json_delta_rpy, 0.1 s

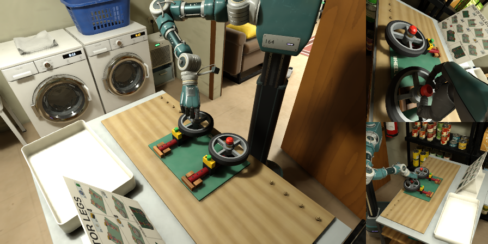R 390 -216 101, 0 0 -100, 89 46 0, 15, tips 18 24 107, 20 62 109, 7 45 63, -10 43 56, -22 42 51. Base. Camera 1060 118 703, -67 -39 -64, -47 88 -5

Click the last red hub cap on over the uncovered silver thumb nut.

{"arm": {"position": {"x": -0.2, "y": -0.2, "z": 10.5}, "grip": 0.22, "thumb": {"thumb_x": -1.5, "thumb_y": -3.3, "thumb_z": -0.2}, "index": {"index_x": -0.8, "index_y": 6.1, "index_z": -0.5}, "middle": {"middle_x": 0.0, "middle_y": 0.0, "middle_z": 1.7}, "ring": {"ring_x": -0.3, "ring_y": -0.2, "ring_z": 1.7}, "little": {"little_x": -0.2, "little_y": -0.5, "little_z": 1.5}}}
